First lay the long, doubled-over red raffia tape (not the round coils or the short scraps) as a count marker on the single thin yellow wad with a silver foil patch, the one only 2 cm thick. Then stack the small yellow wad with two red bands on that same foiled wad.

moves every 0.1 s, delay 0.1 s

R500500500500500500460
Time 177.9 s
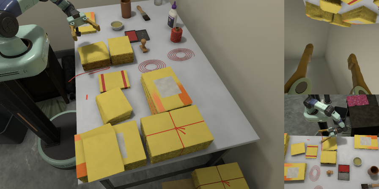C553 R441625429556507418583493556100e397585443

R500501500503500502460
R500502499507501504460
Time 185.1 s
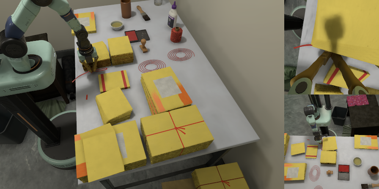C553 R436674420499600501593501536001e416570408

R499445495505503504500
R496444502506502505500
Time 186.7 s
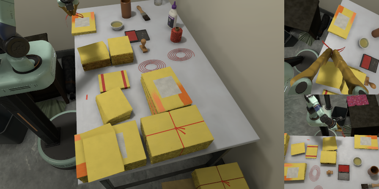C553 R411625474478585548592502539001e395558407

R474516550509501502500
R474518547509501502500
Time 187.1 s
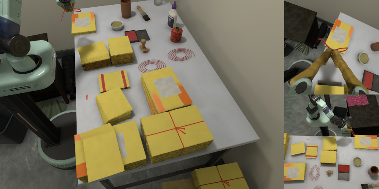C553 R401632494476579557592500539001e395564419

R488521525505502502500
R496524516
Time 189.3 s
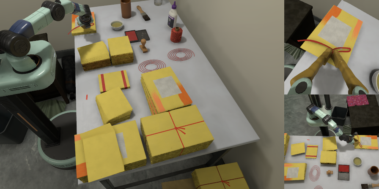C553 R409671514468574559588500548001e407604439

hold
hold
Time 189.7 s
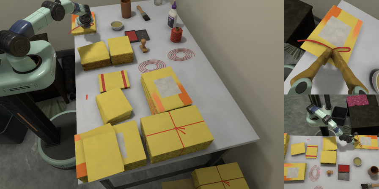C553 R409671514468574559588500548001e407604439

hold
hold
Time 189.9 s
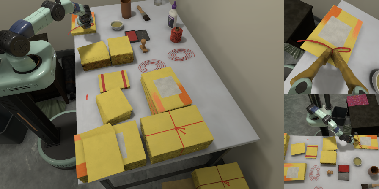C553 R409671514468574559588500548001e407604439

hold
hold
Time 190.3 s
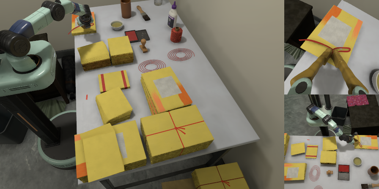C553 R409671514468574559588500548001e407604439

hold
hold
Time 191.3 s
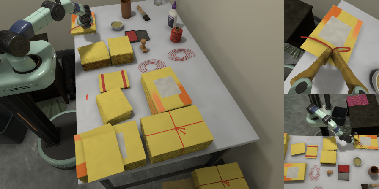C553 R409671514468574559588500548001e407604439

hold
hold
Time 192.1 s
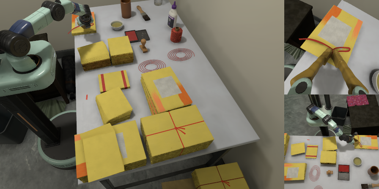C553 R409671514468574559588500548001e407604439

hold
hold
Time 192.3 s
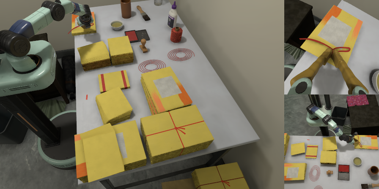C553 R409671514468574559588500548001e407604439

hold
hold
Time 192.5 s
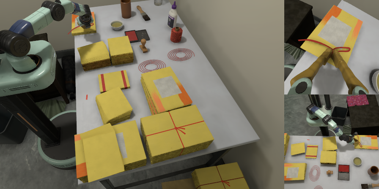C553 R409671514468574559588500548001e407604439

hold
hold
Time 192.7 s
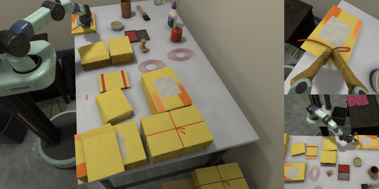C553 R409671514468574559588500548001e407604439

hold
hold
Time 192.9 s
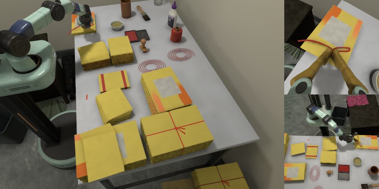C553 R409671514468574559588500548001e407604439

hold
hold
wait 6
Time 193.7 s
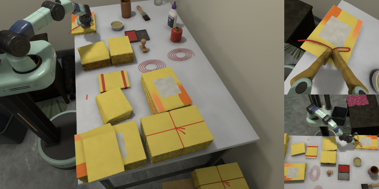C553 R409671514468574559588500548001e407604439

hold
hold
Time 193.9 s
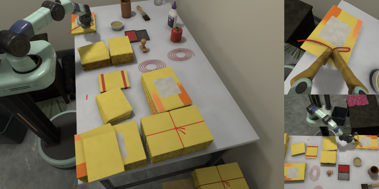C553 R409671514468574559588500548001e407604439

hold
hold
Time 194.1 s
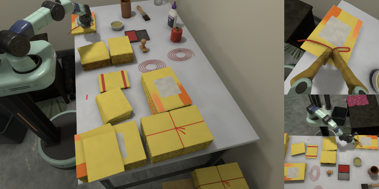C553 R409671514468574559588500548001e407604439

hold
hold
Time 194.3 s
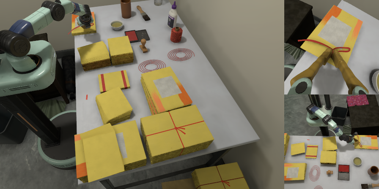C553 R409671514468574559588500548001e407604439

hold
R500500500500500500540
R500500500500500500540
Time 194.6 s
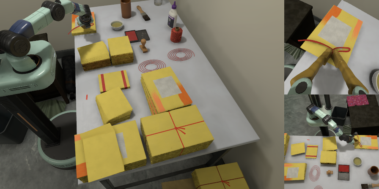C553 R409671514468574559588500548001e407604439

R500500500500500500540
R500500500500500500540
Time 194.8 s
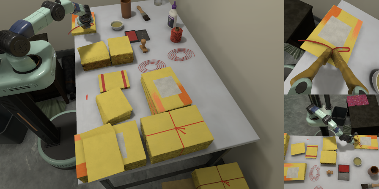C553 R409671514468574559588500548001e407604439

R500500499500500500535
hold
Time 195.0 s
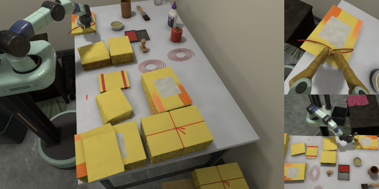C553 R409671514468574559588500548028e407604439

R501497499
R503489496
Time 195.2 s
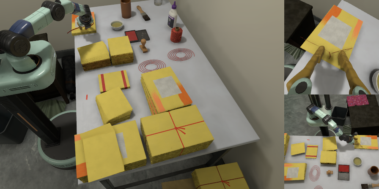C553 R409671514468574559588500548042e407604439

R504481493
R504477491
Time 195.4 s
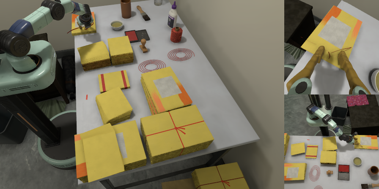C553 R410669513468574559588500548042e407602438

R504479491
R503488495
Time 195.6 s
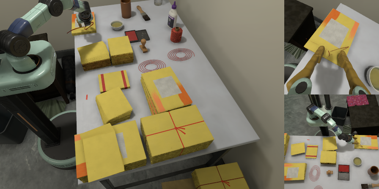C553 R411664511468574559588500548042e408596437

hold
hold
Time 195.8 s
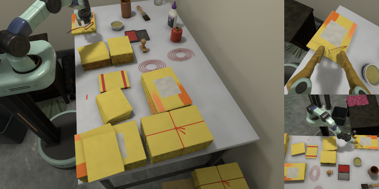C553 R411661510468574559588500548042e408593436

hold
R500495495497501496500
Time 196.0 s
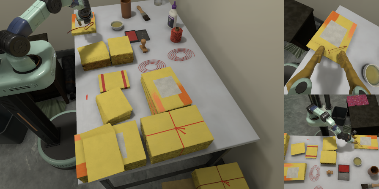C553 R411661510468574559588500548042e408594436

R502491490494502492500
R505492485492504488500
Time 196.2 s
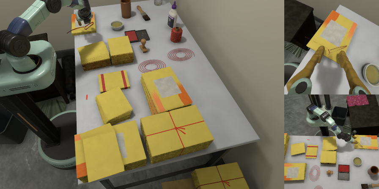C553 R412660510470576558588499548042e407592436

R509496482491505485500
R514496481492506483500
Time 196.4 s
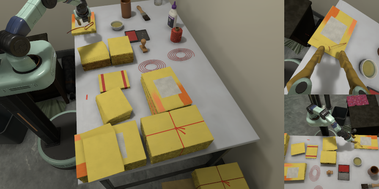C553 R413659507478581554589494545042e405587435

R520494479493506482500
R525492475495505482500
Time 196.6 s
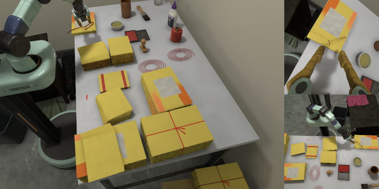C553 R415658503490586550590486542042e402581433

R529490472497504481500
R534489468498504481500
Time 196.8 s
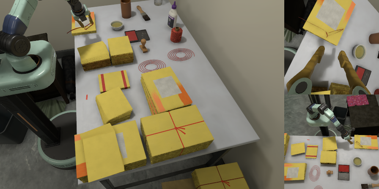C553 R420656498503588547589476540042e400577431

R538488463499503481500
R539490459500501483500
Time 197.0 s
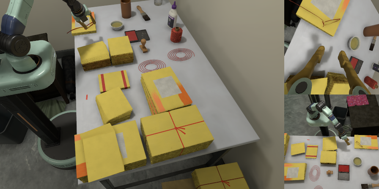C553 R427654491517587546585464538042e399572427

R537492459501499487500
R528496468500499492500
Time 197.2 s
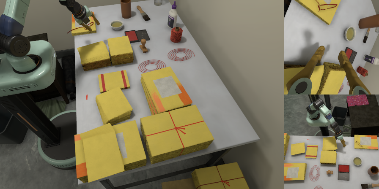C553 R435651483528584546580453537042e400568422

R520498477499499495500
R515499483499499496500
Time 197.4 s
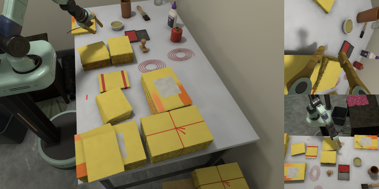C553 R440651476533582547577448537042e401566419

R513499485
R513499484500499499500
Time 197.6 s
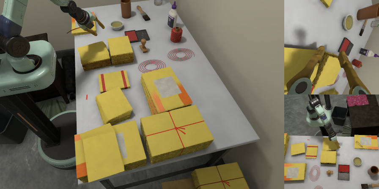C553 R443651472535581547575446538042e402565417

R513499483500499499500e505497492
R518501475500498498500e507501486
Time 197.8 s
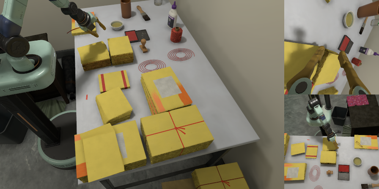C553 R445651469535581547574445539042e403564416

R524505462500497497500
R529504455502496498500
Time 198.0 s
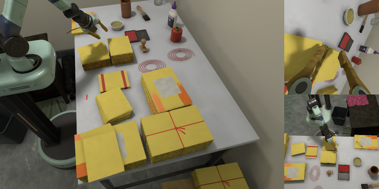C553 R449651464535580548573444539042e405564413

R530506453503495500500
R529507453504493501500
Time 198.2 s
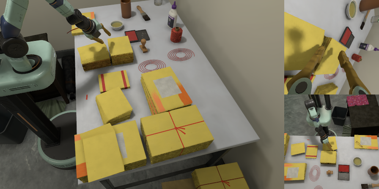C553 R455652455535579550571443541042e409564408

R528507453505491501500
R525509452505489501500
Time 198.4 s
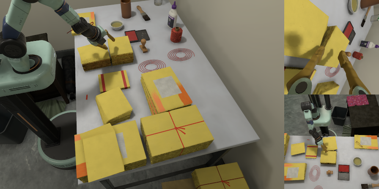C553 R461653445531578555570442542042e414566402

R522511450504488502500
R515513450502487504500
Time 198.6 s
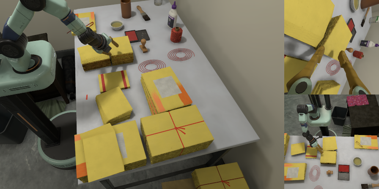C553 R466655435526575560567441545042e420570395

R508515451501486505500
R502516457499487505500
